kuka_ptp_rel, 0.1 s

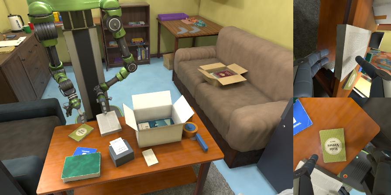R joints -9 -24 129 8 -65 149, 379 -188 115, 10 -18 -98, -82 -57 2, 123, tips 0 -70 145, 12 70 146, -12 70 146. L joints -89 -23 89 -91 -87 -66, 300 25 19, 77 -3 -64, 64 -3 77, 67, tips 0 42 146, 12 -41 147, -12 -42 147. Torso joints 460. Base. Camera 1460 -109 956, -75 32 -58, 40 92 -2

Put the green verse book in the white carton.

R: GRIP(122.9)
L: PTP_REL {A1 2.21, A2 0.11, A3 -0.13, A4 -0.91, A5 2.01, A6 0.15}
L: GRIP(61.1)
L: SET_thumb({thumb_x 0.0, thumb_y -4.3, thumb_z 0.0})
L: SET_index({index_x 0.0, index_y 4.7, index_z 0.8})
L: SET_middle({middle_x 0.0, middle_y 4.7, middle_z -0.2})
